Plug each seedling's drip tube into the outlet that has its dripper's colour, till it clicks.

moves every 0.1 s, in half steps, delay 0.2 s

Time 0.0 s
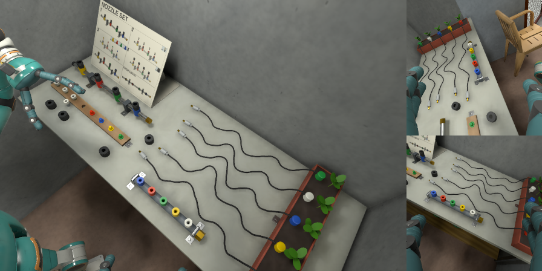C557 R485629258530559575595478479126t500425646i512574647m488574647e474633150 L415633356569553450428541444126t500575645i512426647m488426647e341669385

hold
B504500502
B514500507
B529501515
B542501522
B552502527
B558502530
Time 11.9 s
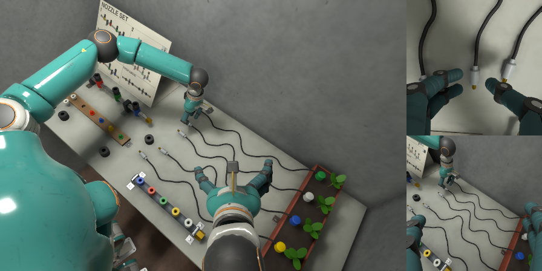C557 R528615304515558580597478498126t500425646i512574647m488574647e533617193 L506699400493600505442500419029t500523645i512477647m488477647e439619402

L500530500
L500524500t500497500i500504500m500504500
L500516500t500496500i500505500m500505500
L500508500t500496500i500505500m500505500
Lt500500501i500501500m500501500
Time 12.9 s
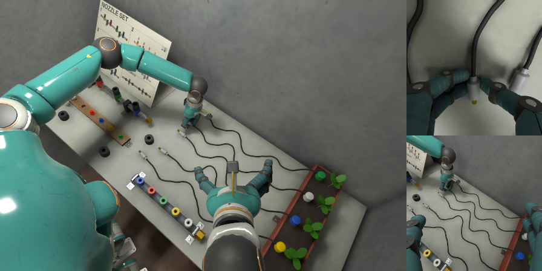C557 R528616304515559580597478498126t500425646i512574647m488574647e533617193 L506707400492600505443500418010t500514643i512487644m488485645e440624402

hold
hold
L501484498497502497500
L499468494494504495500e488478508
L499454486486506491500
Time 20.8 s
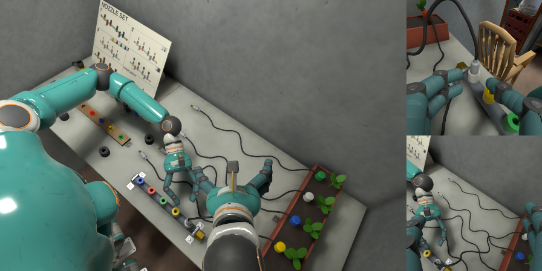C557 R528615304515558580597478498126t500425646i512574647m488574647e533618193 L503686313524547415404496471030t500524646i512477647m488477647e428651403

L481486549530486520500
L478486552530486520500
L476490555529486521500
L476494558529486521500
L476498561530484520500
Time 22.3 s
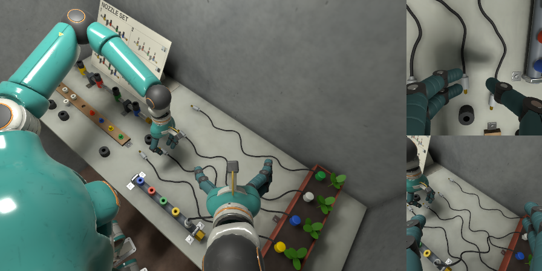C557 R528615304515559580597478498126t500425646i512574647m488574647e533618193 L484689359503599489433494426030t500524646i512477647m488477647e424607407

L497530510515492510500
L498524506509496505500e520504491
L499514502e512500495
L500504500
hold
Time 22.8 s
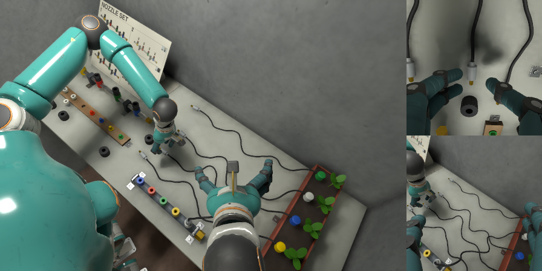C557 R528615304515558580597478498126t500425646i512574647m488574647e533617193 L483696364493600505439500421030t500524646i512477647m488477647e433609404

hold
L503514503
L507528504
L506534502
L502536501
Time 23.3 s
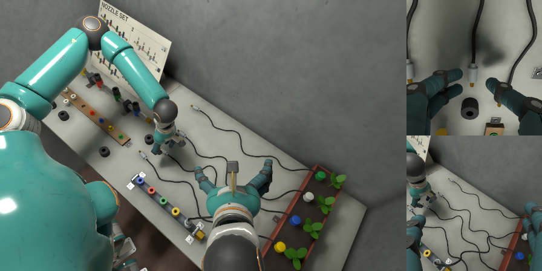C557 R528615304515558580597478498126t500425646i512574647m488574647e533618193 L483699364493600505439500421030t500524646i512477647m488477647e434609404

L500532503
L500524500t500496500i500505500m500504500
L500516500t500495500m500505500
L500510500t500495500i500506500
Lt500497499i500503499
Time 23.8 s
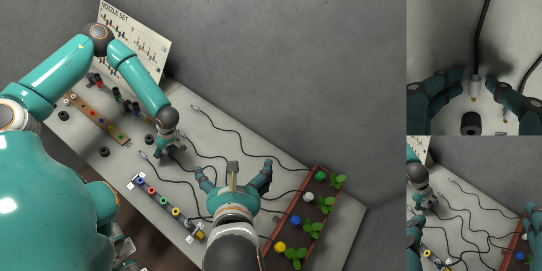C557 R528615304515559580597478498126t500425646i512574647m488574647e533618193 L484707364493600505439500421026t500522646i512479647m488479647e436614403

Lt500489496i500509497m500508497
Lt500482493i500514495m500513495
Lt500477489i500519493m500518493
Lt500475486i500520491m500522491
Lt500475486
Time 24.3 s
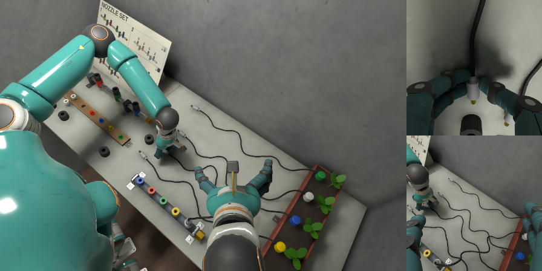C557 R528616304515559580597478498126t500425646i512574647m488574647e533618193 L484708364493600505439500421009t500513643i512488645m488485645e436615403

hold
Lm500522490
Lt500475486i500520491
L500498500
L501484498498500499500
L500468497495502496500
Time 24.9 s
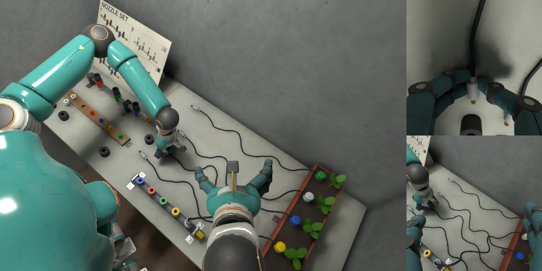C557 R528615304515559580597478498126t500425646i512574647m488574647e533618193 L484707364493600505439500421008t500512643i512488645m488485645e436615403

L501456493486506491500
L503452487477510484500e449476518
L505450478471512482500
L504454473470514480500
L505462468470514480500
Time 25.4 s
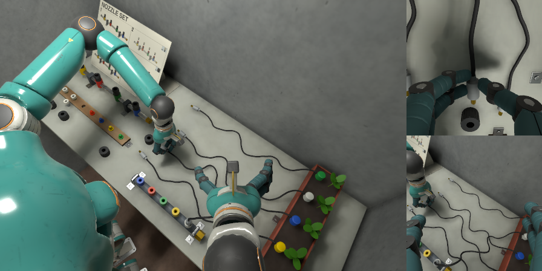C557 R528615304515558580597478498126t500425646i512574647m488574647e533618193 L484697362502600493435496424008t500512643i512488645m488485645e429611406

L508462462470514480500
L509466458471512482500
L510472456471512482500
L511476452470514480500
L511478449470514480500
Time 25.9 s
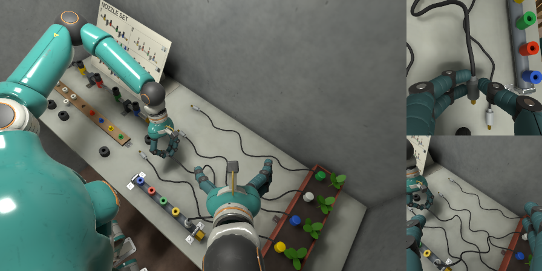C557 R528616304515559580597478498126t500425646i512574647m488574647e533617193 L486687351516592465424489436008t500512643i512488645m488485645e417611410

L512482448470514480500
L512486448470512480500
L512488448470512480500e500536503
L510490446470514480500
L512494448470514480500
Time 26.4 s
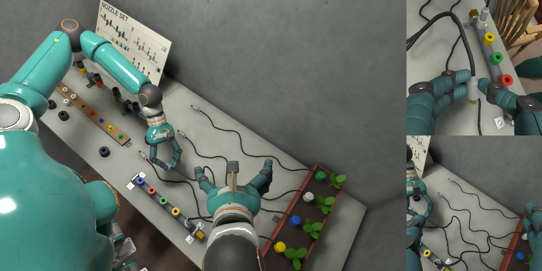C557 R528616304515559580597478498126t500425646i512574647m488574647e533617193 L490681335526573436414488451008t500512643i512488645m488485645e414620412

L512498448470514480500
L512502450471512479500
L511502452471512479500
L511504455470514480500
L510508456470514480500
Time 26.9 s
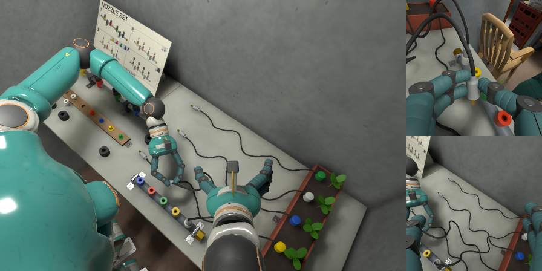C557 R528615304515559580597478498126t500425646i512574647m488574647e533618193 L493680321528547416406494465008t500512643i512488645m488485645e416638410

L509512461470514480500
L508512462471512479500
L508512468474510481500
L506512474479510485500e509562464
L505512478485508490500e510540472
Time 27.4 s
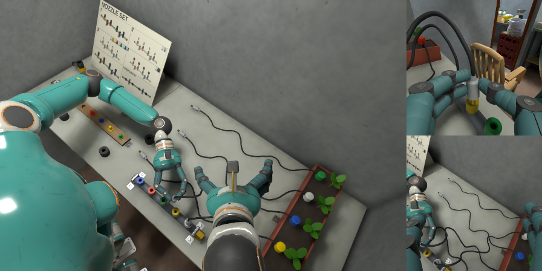C557 R528616304515559580597478498126t500425646i512574647m488574647e533618193 L495682310523520405403502477008t500512643i512488645m488485645e416660403

L504512483489504494500
L502508491
hold
hold
hold
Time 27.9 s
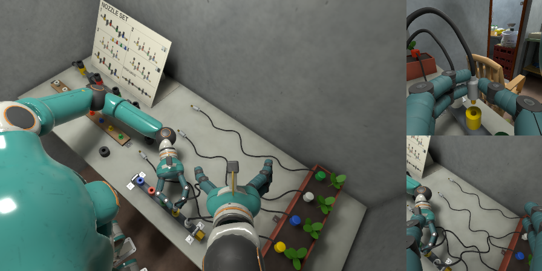C557 R528615304515559580597478498126t500425646i512574647m488574647e533618193 L496684306519509402402507481008t500512643i512488645m488485645e418671397

L500508500503500500500
L500516500
L500520500503502500500
L500520500
L500518500
L500518500
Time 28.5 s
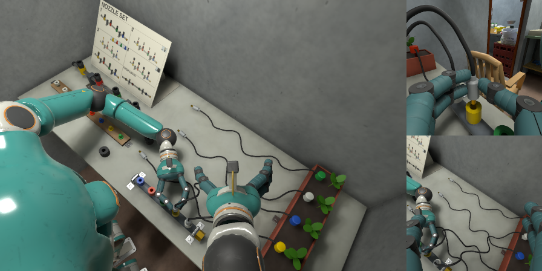C557 R528616304515559580597478498126t500425646i512574647m488574647e533618193 L496687306519510402402507482008t500512643i512488645m488485645e418671396

L500516500
L500516500
L500518500
L502518501
L502520501
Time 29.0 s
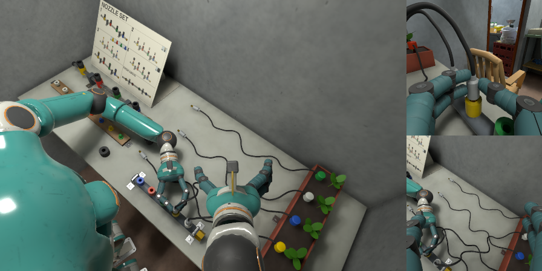C557 R528615304515559580597478498126t500425646i512574647m488574647e533617193 L496691306518510402402507482008t500512643i512488645m488485645e418674394

L500520500
L500516500
hold
hold
L502510501
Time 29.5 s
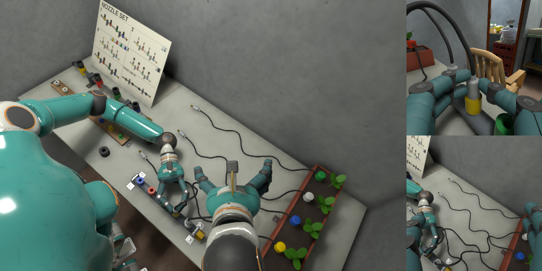C557 R528616304515559580597478498126t500425646i512574647m488574647e533618193 L496692306518510402402507482008t500512643i512488645m488485645e418675394

L502504501
L502500501
L502496501
hold
hold
hold
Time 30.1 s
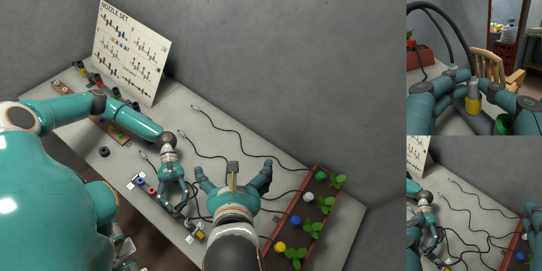C557 R528616304515559580597478498126t500425646i512574647m488574647e533618193 L496692306518511402402507482008t500512643i512488645m488485645e418674394

L501498498
L501500498i500519491
Lt500482491i500513494m500515494
Lt500497498i500501499m500503498
Lt500508502i500492502m500495501
Lt500509502i500490502m500494501
L500502500t500509502i500490501m500494501
Lt500505501i500496501
Lt500501500i500499500m500499500
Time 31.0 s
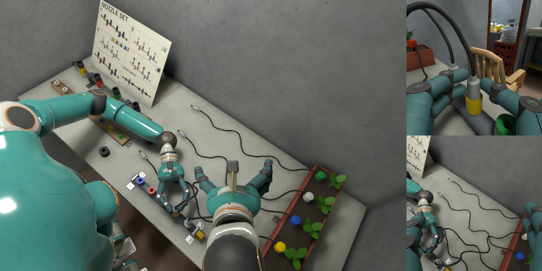C557 R528615304515558580597478498126t500425646i512574647m488574647e533617193 L497692306519511402402507482021t500520645i512481646m488481646e418674394

L499500502t500501500i500499500m500498500
L497496513t500501500e497488510
L496492527504498501500
L495488535512494507500
L495486535521490515500
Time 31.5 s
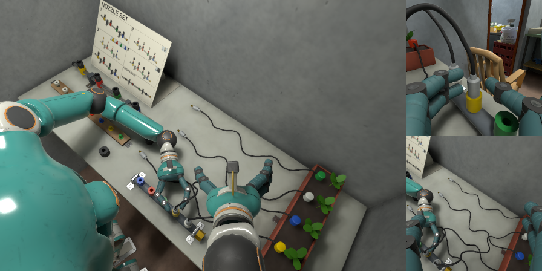C557 R528616304515559580597478498126t500425646i512574647m488574647e533618193 L496692308519511402402507482028t500523646i512478647m488478646e418673395

L496484536527490517500
L500482541530488517500
L503482549529488518500
L504482555529488518500
L506482562529488518500
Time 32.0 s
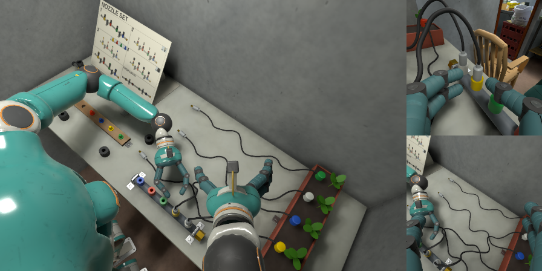C557 R528615304515558580597478498126t500425646i512574647m488574647e533618193 L496688319525535410404499473029t500524646i512478647m488477646e415656405

L508482569529488518500
L511486579529488518500e503420513
L514486587530488517500
L516488594530488517500
L517490596529488518500
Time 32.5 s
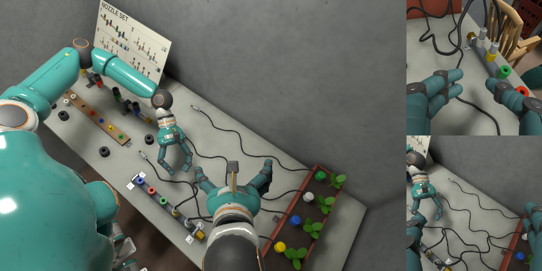C557 R528616304515559580597478498126t500425646i512574647m488574647e533618193 L498684341527564428409492459029t500524646i512478647m488477646e415630411

L517494599527490517500
L519496600527490517500
L519498600526490516500
L521500600526490516500e525472492
L520504599526490516500
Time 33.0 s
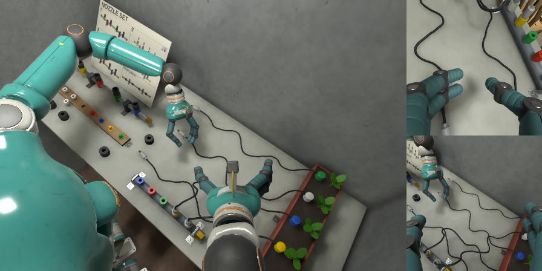C557 R528615304515559580597478498126t500425646i512574647m488574647e533618193 L502682366522582447415490448029t500524646i512478647m488477646e417622411

L520506599525490513500
L520510599527490514500
L520514599526490516500
L523516599527488517500
L521522597529488516500
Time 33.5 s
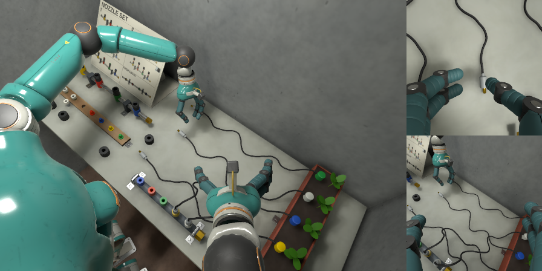C557 R528616304515559580597478498126t500425646i512574647m488574647e533618193 L508684393513594470422491438029t500524646i512478647m488477646e424618409

L520526586530488517500
L518532576530488517500e563508467
L514532558529490516500
L511532540525492513500
L506530521516494508500
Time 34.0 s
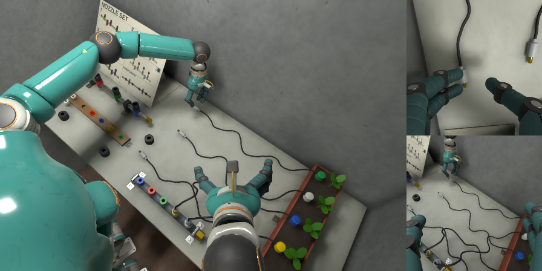C557 R528615304515559580597478498126t500425646i512574647m488574647e533617193 L512691419498600498431497427029t500524646i512478647m488477646e443620400

L502524510509496505500
L500514503
L500506500
hold
hold
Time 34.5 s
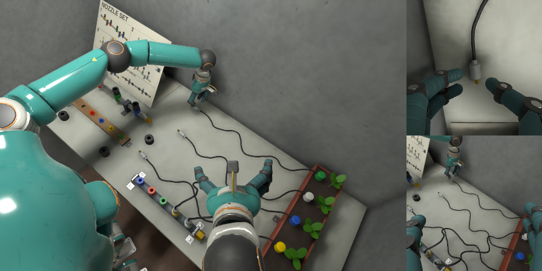C557 R528616304515559580597478498126t500425646i512574647m488574647e533617193 L513697422493600506434500425029t500524646i512478647m488477646e447623397

L504506498500490500500
L508514496500480500500
L509528495500478500500
L507536495500482500500
L503536497500490500500
L501530498t500496500i500504500m500504500
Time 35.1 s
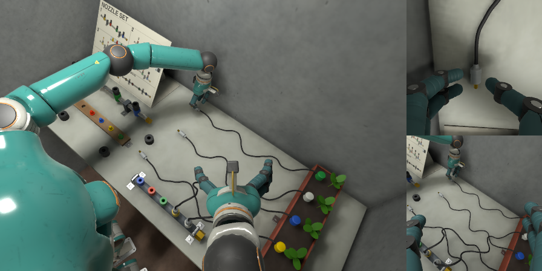C557 R528616304515559580597478498126t500425646i512574647m488574647e533617193 L514700422493600505443500418029t500524646i512478647m488477646e449626395

L500520500t500495500i500505500m500505500
L500512500t500495500i500505500
Lt500497499i500502499
Lt500489496i500508497m500508497
Lt500483492i500513495m500513495
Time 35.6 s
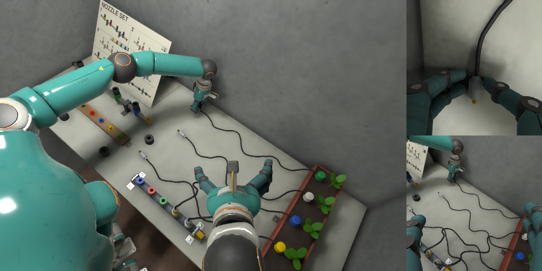C557 R528615304515559580597478498126t500425646i512574647m488574647e533617193 L515707421492600505446500416021t500519646i512482647m488481646e451630393

Lt500477489i500518493m500518493
Lt500475486i500519492m500522491
L500500500
Li500519492
Lt500476487m500522490
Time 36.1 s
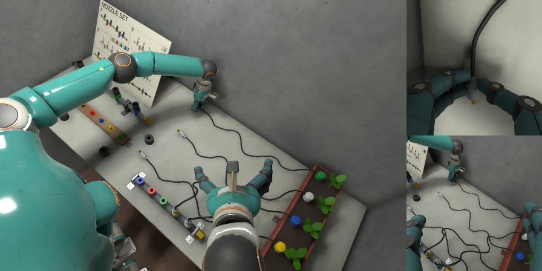C557 R528615304515559580597478498126t500425646i512574647m488574647e533617193 L515707421492600505446500416008t500511643i512488644m488485645e451630393

Li500520491
L500498500
L500486497498500499500
L498470493495502496500
L493456484488508490500e465462531
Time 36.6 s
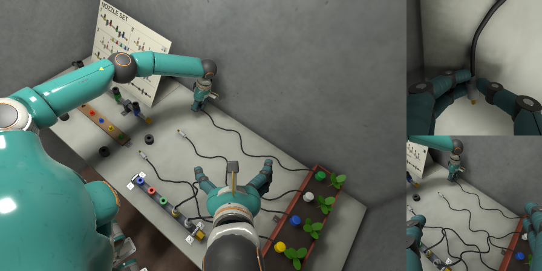C557 R528616304515559580597478498126t500425646i512574647m488574647e533617193 L515707421492600505446500416007t500511643i512488645m488485646e451630393

L487450471481512485500
L484448456476514483500
L483454442474516481500
L479458431472516480500
L475460420472516480500
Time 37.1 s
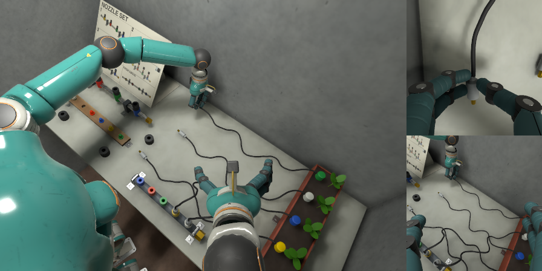C557 R528615304515558580597478498126t500425646i512574647m488574647e533617193 L513695415503600492440495420007t500511643i512488645m488485646e440622402

L473466413474514481500
L471472406474514481500
L471476406474514481500e448496517
L471482406476514483500
L471484403476514483500
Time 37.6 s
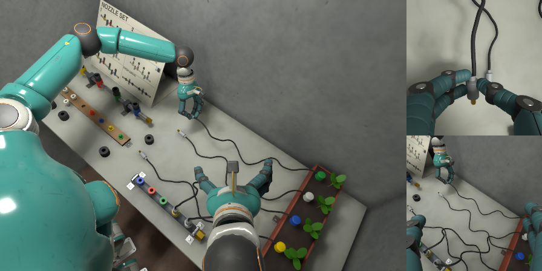C557 R528616304515558580597478498126t500425646i512574647m488574647e533618193 L506685390519592466426490433007t500511643i512488645m488485646e419619410

L471486403476514483500
L472490405477514484500
L472492402476516483500
L471494403476516483500e479518504
L471498403476514483500
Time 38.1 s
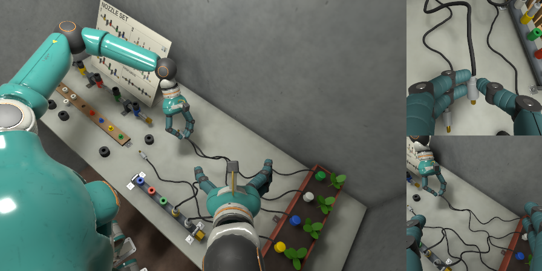C557 R528615304515558580597478498126t500425646i512574647m488574647e533617193 L499681365526580446417490445007t500511643i512488645m488485646e411621412

L472500405476514483500
L472502405474516481500
L475504410474516478500
L479508415474516478500
L481510422474516481500
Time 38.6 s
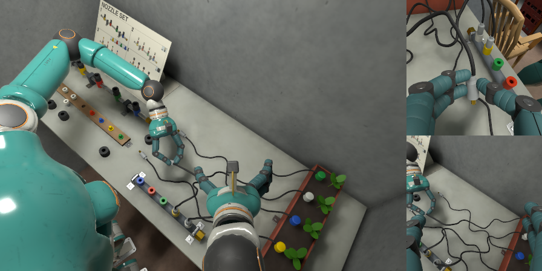C557 R528616304515559580597478498126t500425646i512574647m488574647e533617193 L491680339529561426409494459007t500511643i512488645m488485646e407629413

L485512433474516481500
L490514446477514481500e504570483
L495514459480512484500e504560483
L497512469486508489500e504548485
L498512477492504494500
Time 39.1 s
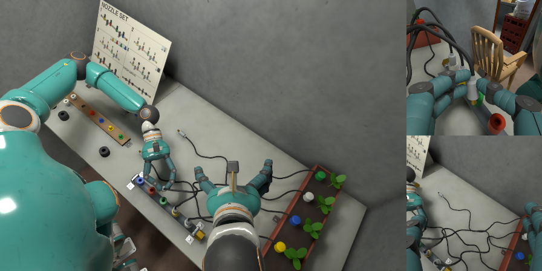C557 R528616304515559580597478498126t500425646i512574647m488574647e533617193 L486682318526536411404503473007t500511643i512488645m488485646e408648409

L500506490497502497500
hold
L500500500
hold
hold
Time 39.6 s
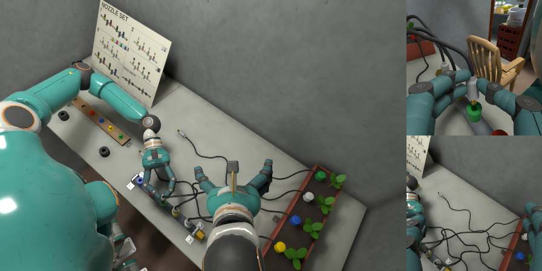C557 R528615304515558580597478498126t500425646i512574647m488574647e533618193 L486684314524528407403507477007t500511643i512488645m488485646e409655407

L499504502491500498500
L499510504481502495500
L498518506475502493500
L499520504474502491500
L499522502481500495500e480556468
L499520502e485538477
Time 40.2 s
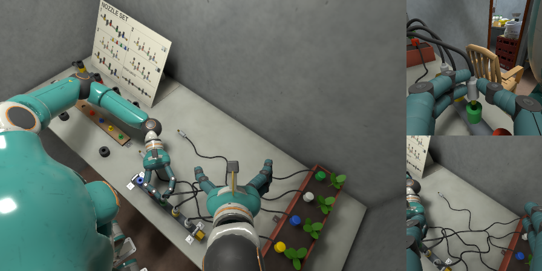C557 R528616304515559580597478498126t500425646i512574647m488574647e533618193 L486687314524514404403507477007t500511643i512488645m488485646e406664403

L499516502
L498518499
L501520498
L501520498
L500522500
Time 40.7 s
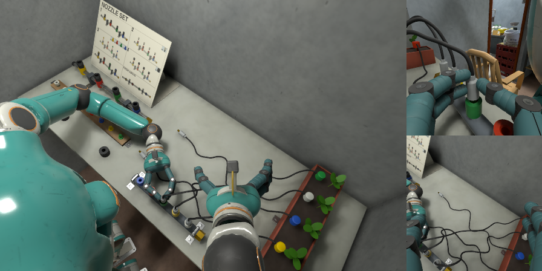C557 R528615304515559580597478498126t500425646i512574647m488574647e533618193 L485691315524508403403508477007t500511643i512487645m488485646e403673398

L500522500
hold
hold
L501512498
L501506498
L501500498
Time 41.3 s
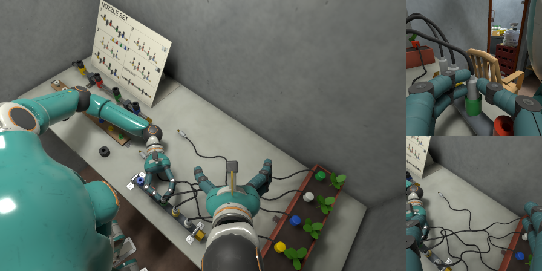C557 R528616304515559580597478498126t500425646i512574647m488574647e533618193 L485692315524507403403508477007t500511643i512487645m488485646e403674397

L501496498
L501496498
hold
hold
hold
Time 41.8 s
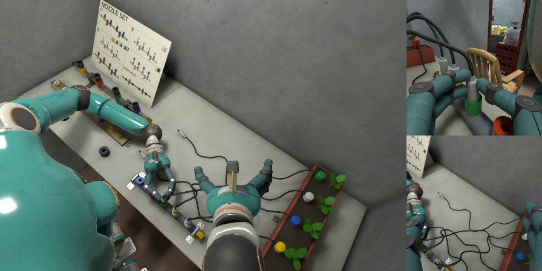C557 R528616304515559580597478498126t500425646i512574647m488574647e533618193 L485692315524508403403507477007t500511643i512488645m488485646e402674398

hold
L501500498m500523490
Lt500484492i500514494m500516494
Lt500499499i500501499m500504498
Lt500510502i500492501m500496500
L500500497t500511502i500491501m500494500
Lt500511503i500491501m500494501
Lt500505502i500496501m500496501
Li500499500m500499500
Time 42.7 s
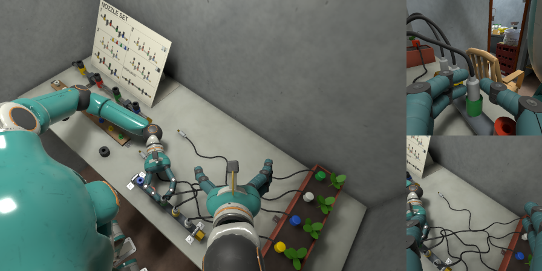C557 R528615304515558580597478498126t500425646i512574647m488574647e533617193 L486691315524508403403507477018t500518644i512483646m488482646e403673398

L500502503t500501500i500499500m500498500
L497498513i500499500
L493492525503500503500m500499500
L490488531514496509500
L492484529523492513500
